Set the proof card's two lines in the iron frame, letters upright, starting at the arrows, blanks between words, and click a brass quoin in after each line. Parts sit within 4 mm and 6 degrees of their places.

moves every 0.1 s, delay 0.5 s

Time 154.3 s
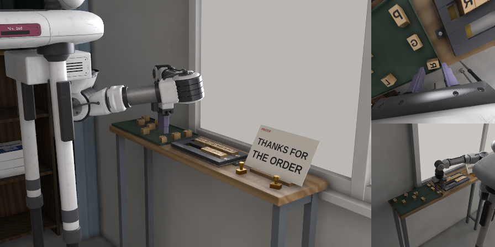C514 R477623711500600500539500408042e501562625

R500505500
hold
hold
R500500500500500500460
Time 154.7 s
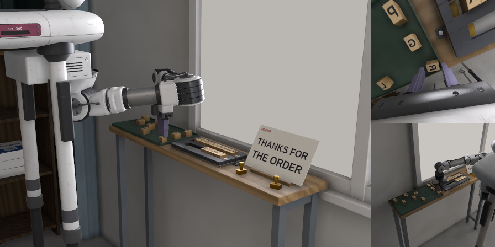C514 R477629711500600499539499408042e502565625

R500500500500500500460
R500500500500500500460
hold
R500500500500500500468
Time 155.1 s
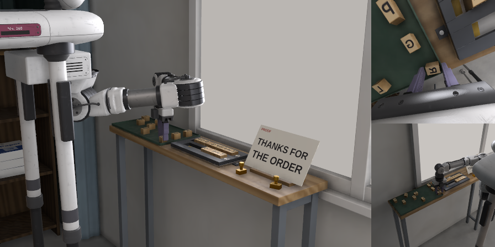C514 R477630711500600500539500408042e502566625

hold
R500499500
R500495500
R500489500
R500482500
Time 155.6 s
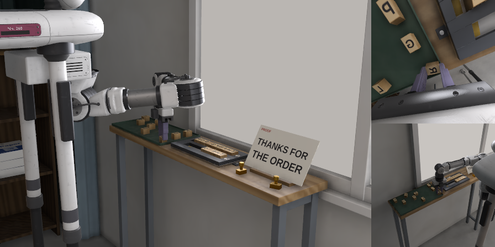C514 R477630711500600500539500408031e502566625

R500480500e498487499
R500486500
hold
hold
R500500500
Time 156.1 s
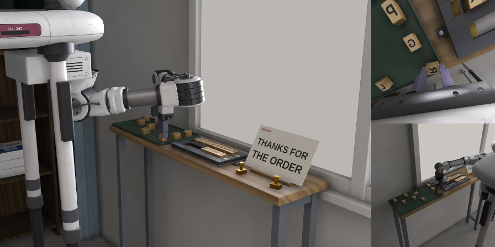C514 R477625711500600500539500408031e501564625

R501499499500499500500
R505497495500493500500
R511494490500485500500
R519494483500475500500
R524496477500467500500
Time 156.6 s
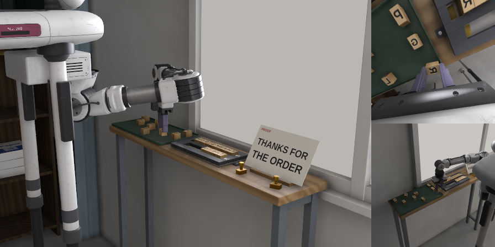C514 R477622711500600500539500408031e501561625

R526498475500464500500e495508469
R526499475500464500500e494507472
R526500476499463500500e494508474
R527500476499463499500e493508475
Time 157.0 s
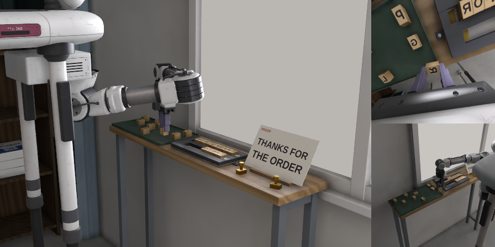C514 R480620708500600500553500415031e500562620

R527500476500463499500e492507476
R526500476500463500500e492507478
R526500476500463500500e492508480
R526502476500464500500e492509481
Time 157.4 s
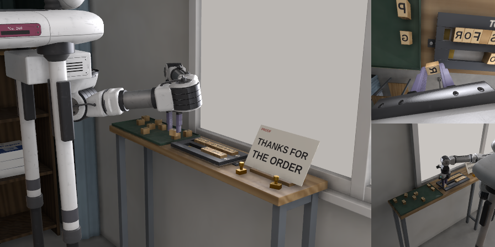C514 R492619697499600500591501459031e498566607

R525504477500465500500e492506483
R522505479499468499500
R517506484500476499500
R511505490500484500500
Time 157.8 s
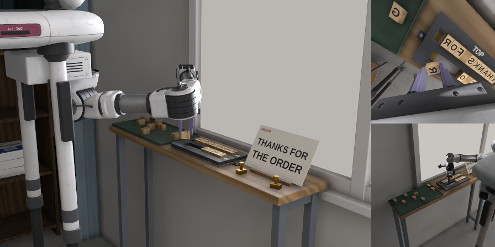C514 R502619687500600500600500505031e494570597

R506504495500492500500
hold
hold
hold
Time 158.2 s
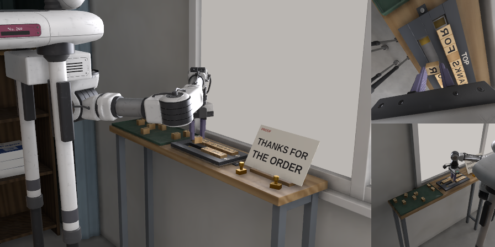C514 R512621678500600500586500551031e491573591

R500504500
R500508499
R500510499
R500509499
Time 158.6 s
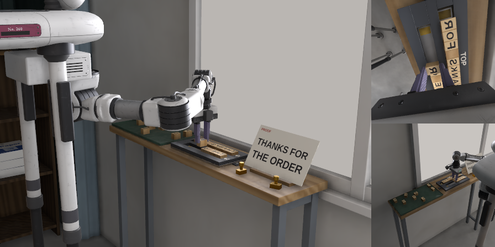C514 R514622676500600500580500559031e491574590

R501509499
R502509499
R501508499
R500505499
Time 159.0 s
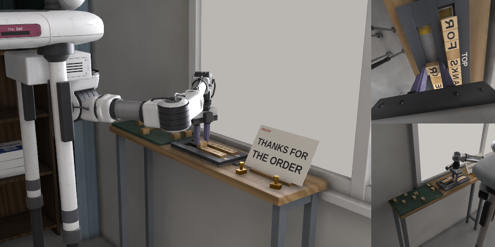C514 R514625676500600500580500559031e491575590

R500503499
hold
hold
R500501500499500500511
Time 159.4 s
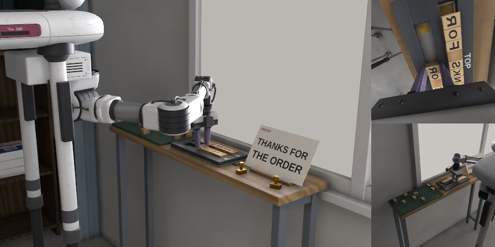C514 R514629675500600500581500559031e491578589

hold
hold
hold
hold
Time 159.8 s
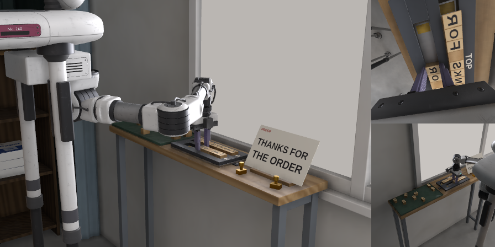C514 R514629675500600500580500559031e490578589

hold
R500496500
R500490500
R497486505
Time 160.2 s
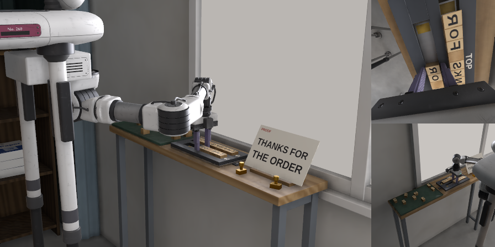C514 R514629675500600500580500559042e491578589

R491486514
R483489527
R476492538500501500500e514489529
R472495544e515489536
R470498546500501500500e515493541
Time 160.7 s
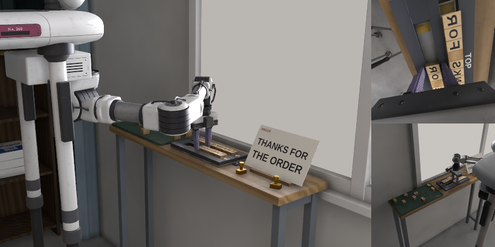C514 R514626676500600500580500559042e491576590

R470499547e514498545
R470499547501501500500e511496546
R470501546e509498547
R471500546500501501500e506497550
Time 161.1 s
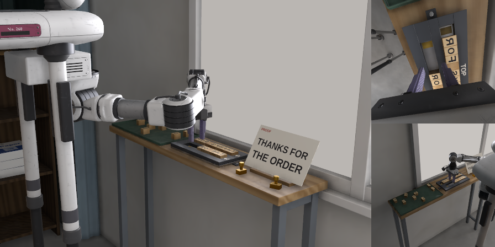C514 R505622690500600499581500559042e497572602

R471500546
R470501545500501500500
R471499546501502500500
R470500546e494497550
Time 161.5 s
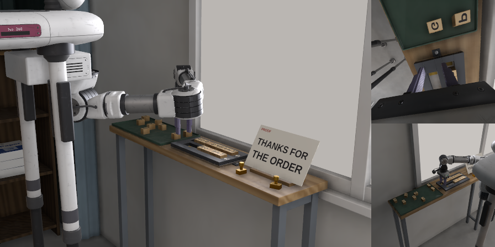C514 R492622710500600500582500558042e502571622

R470500546e491497550
R470500546500501500500e488497549
R471501546e484498550
R471500546501501500500e481500549
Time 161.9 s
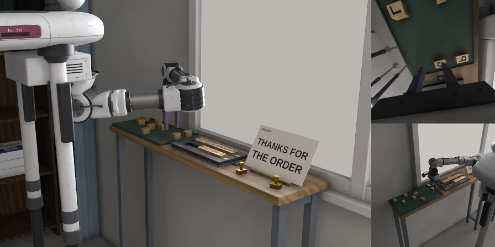C514 R480622730500600499583500556042e502571644

R470499546501501500500e478498547
R470500546
R471500545501501500500
R473501542
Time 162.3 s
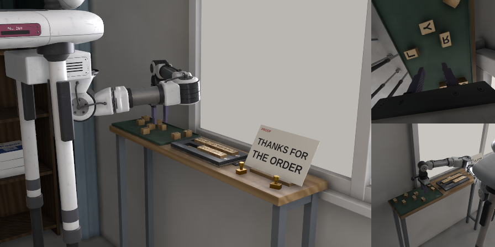C514 R469622748500600499584501555042e497569666

R478501534501501500500e475499532
R485501524
R492501514
R497501506
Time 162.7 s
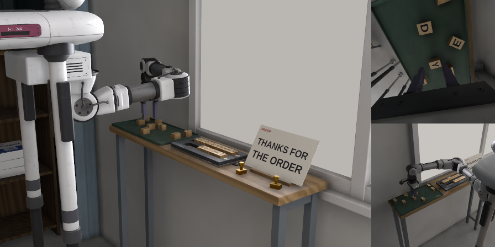C514 R457622767500600499584501554042e486569686

hold
hold
hold
R501507500
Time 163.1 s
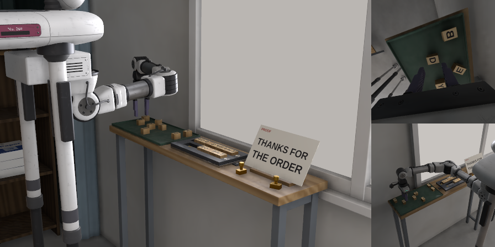C514 R449623780500600500585500553042e478569696

R501513500
R501515500
R500512500
R500509500
R500506500
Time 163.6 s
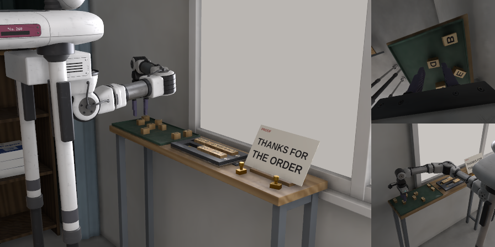C514 R448623781500600500585500553042e478570696

hold
hold
R500500500500500500460
R500500500500500500460
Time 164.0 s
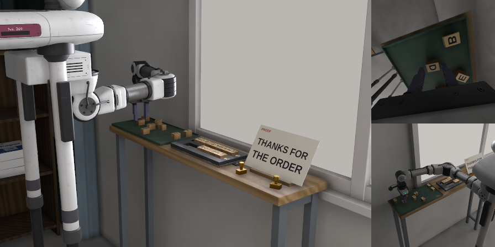C514 R448629781500600500585500553042e478573696

R500500500500500500460
R500500500500500500461
hold
hold
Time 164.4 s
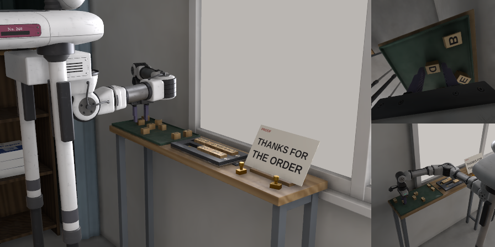C514 R448630781500600500585500553042e478574696

R500499500
R500494500
R500489500
R500482500e499488500
R499479500e498485501
R500485500
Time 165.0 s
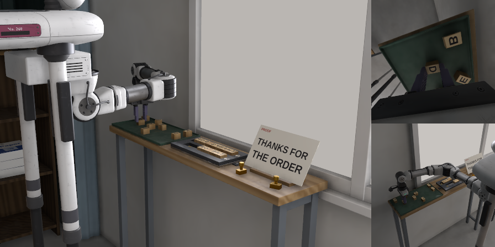C514 R448630781500600500585500553031e478574696

R500495500
hold
hold
R505497492500507500500
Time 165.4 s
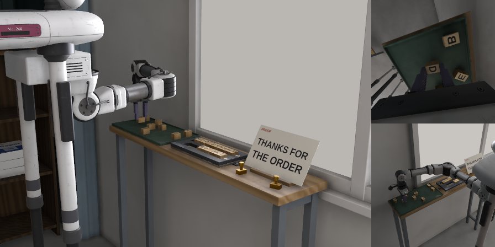C514 R449624781500600500585500553031e478569696

R511494482500516500500
R519494471499525500500
R523496464499531500500e525496467
R525498461500535500500e526494462
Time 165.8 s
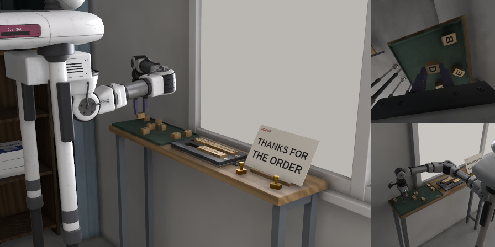C514 R448622781500600500585500553031e478569696

R525499460500535500500
R525500459499535501500
R526500460499535501500e519498459
R526500460499536500500e516495459
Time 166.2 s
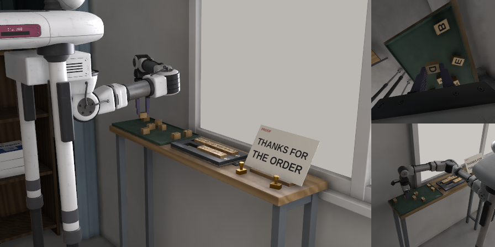C514 R454620772500600500596500528031e486568686

R525500460499536500500e514495457
R525500460500535500500
R526500460500535500500
R526500460499535500500
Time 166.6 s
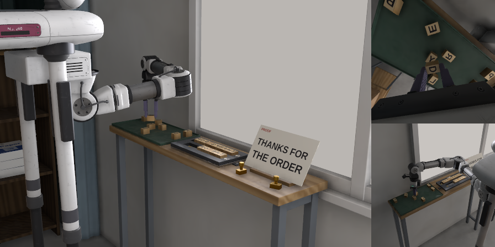C514 R464619755500600500597500477031e496566668

R525500460499535500500e504494457
R525500460500535500500e502495454
R525500460500535500500e500497455
R525501460500535501500e497497456
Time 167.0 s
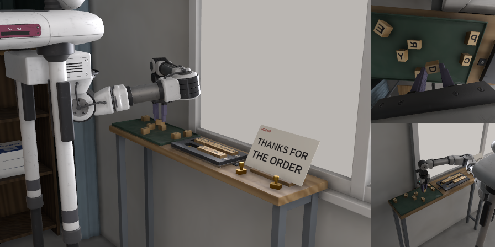C514 R475619738500600500573500431031e501565649

R525501461499536500500e495495457
R525500460499536500500e493497458
R525499460500535500500e490495458
R526500460500535500500
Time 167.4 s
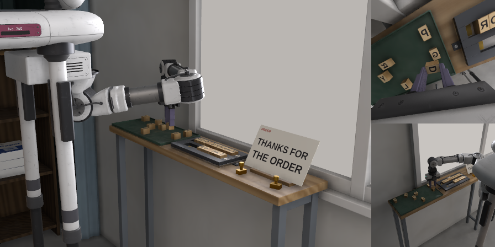C514 R486619721500600500528500404031e502564630

R526501461500535500500
R524504463500533500500
R521506466499529500500e488498471
R516506474499522500500
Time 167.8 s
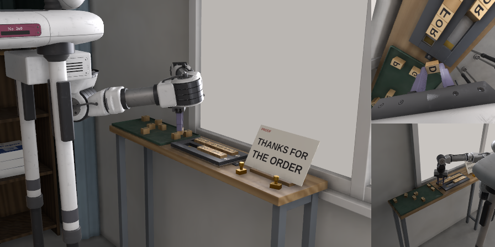C514 R497619701500600500470500405031e499562611

R511505483500515500500
R505504492500508500500
R502502497
hold
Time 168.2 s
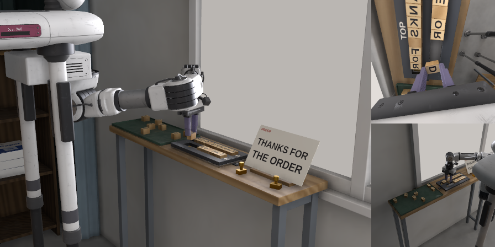C514 R506621687500600500433500426031e493562597

hold
R500504500
R500508500
R500509500
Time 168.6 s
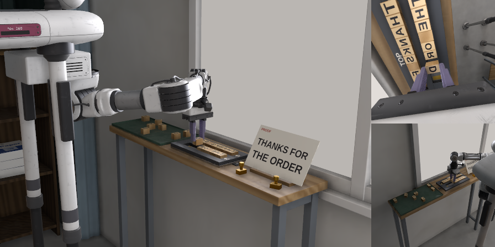C514 R510622681500600500419500441031e491562593

R501509500
R501509499
R501509498
R501508499
